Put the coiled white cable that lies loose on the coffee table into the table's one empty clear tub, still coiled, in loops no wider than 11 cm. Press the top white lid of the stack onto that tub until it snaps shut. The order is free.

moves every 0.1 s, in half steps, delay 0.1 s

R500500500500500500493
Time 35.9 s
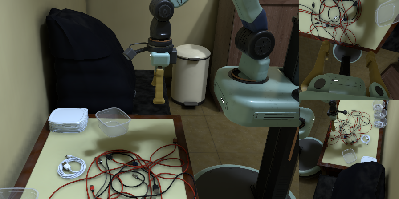C528 R508603455500600500497500600100e551519466

R486502498500502504500
R462506496499502511479
R433510493501504521500
R406514489502506529464
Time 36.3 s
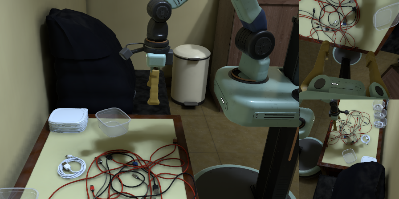C528 R500604454493600501498499600088e548521465

R390516486501506536500
R384518488500506538486
R384516488500508538500
R383514485499508539482
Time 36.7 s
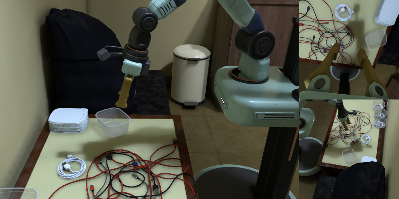C528 R477608451469595503504499600050e539528462

R385514486499508539500
R391514487500506538500
R410510489501504531500
R437506493501504522500
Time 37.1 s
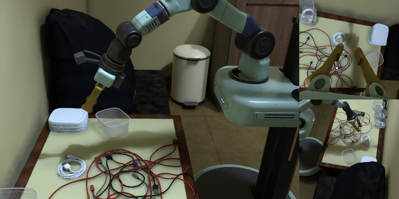C528 R456611449448585505509500600033e531539459

R464502496500502513500
R485500499
R496498500500500504500
hold
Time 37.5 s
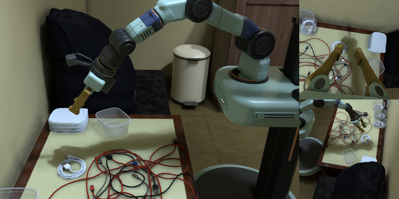C528 R451611448444582505510500600033e529542459

hold
hold
R500502500
R500508500e500510500
R500522500e500522500
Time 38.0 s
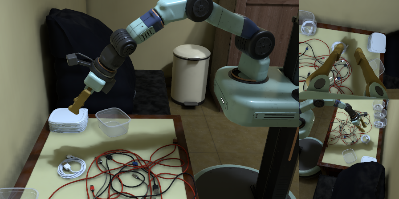C528 R451611448443582506510500600033e529542459

R500536500e500536500
R500546500e498544499
R500556500e496550498
R500552500e498548499
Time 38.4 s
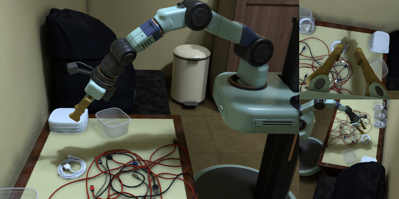C528 R451620448443582506510500600033e529551459

R500546500e500546500
R500542500e500544500
R500542500e500542500
R500540500e500542500
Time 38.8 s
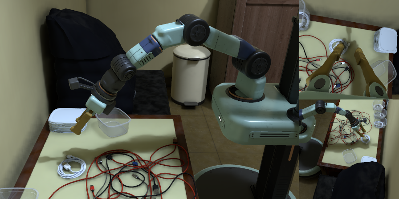C528 R451629448443582506510500600033e529558459

R500544500e500544500
R500544500e500544500
R499542502e500542500
R500538500e500540500
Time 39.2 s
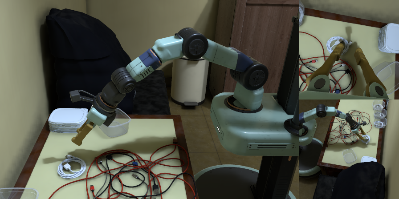C528 R451638448443582506510500600033e529567459

R500532500e502536501
R500518500e504526502
hold
hold
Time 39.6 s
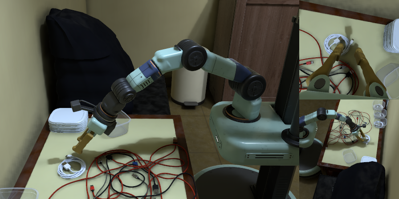C528 R451644448443582505510500600033e529575459

hold
hold
hold
R493510501
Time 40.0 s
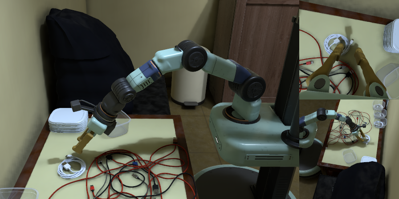C528 R451644448443582506510500600033e529575459

R482520500
R473530501
R471536502
R479538501
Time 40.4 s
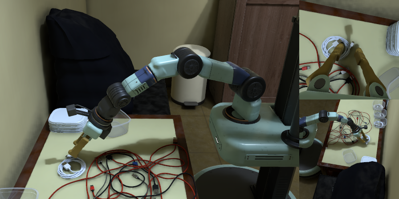C528 R447649448443582506510500600033e527580458

R489536499
R498526499
R500518500
R500510500
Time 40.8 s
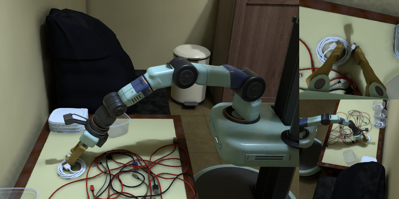C528 R445656448443582506510500600033e524588458

hold
R500504500500500500490
R500504500498500499490
R500504500499500497490
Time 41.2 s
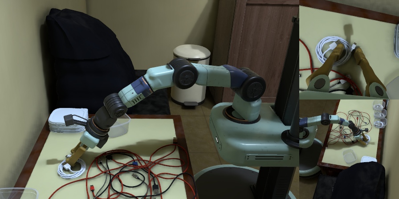C528 R445656448442582506510500600033e524588458

R498504499500500500471
R498502499500500500500
hold
hold
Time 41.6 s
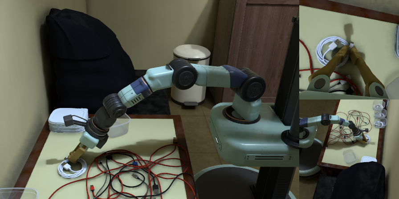C528 R445656448443582505510500600003e524588458

hold
hold
hold
R501488498
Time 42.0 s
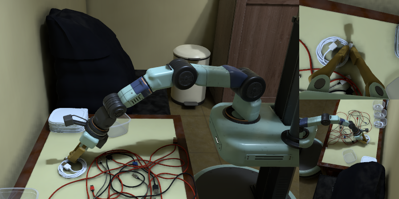C528 R445656448443582505510500600003e524588458

R504472497
R505452494
R507436494
R516426499
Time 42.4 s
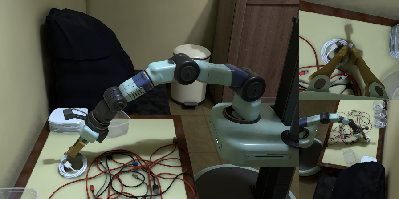C528 R446647447443582505510500600003e526582458

R523422502
R529422505
R530428507
R525444507
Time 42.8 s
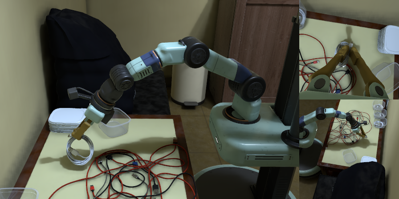C528 R451631448443582505510500600003e532570460

R517464506
R507484503
hold
hold
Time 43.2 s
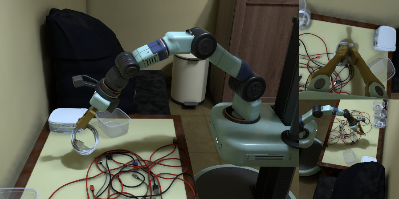C528 R453626449443582505510500600003e535566460

hold
hold
R506494520500498500500
R514488544500494500500
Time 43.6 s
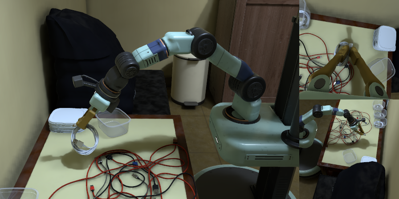C528 R454626450443582505509500600003e535565461

R523480573500490500500
R530478591500488500500
R534480602500488500500
R535484605503488499500
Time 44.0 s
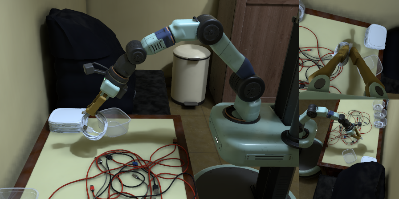C528 R460622468442582499501501600003e542557471

R532492606503488499500
R532498601501488498500
R528500591501488498500
R525500574503490499500
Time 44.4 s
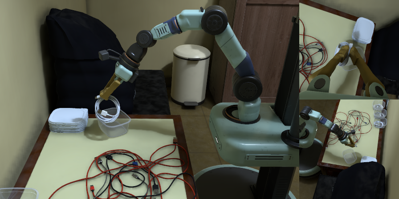C528 R466621486443582495493501600003e546555478

R516500552
R510500531500496500500
R504500515500498500500
hold
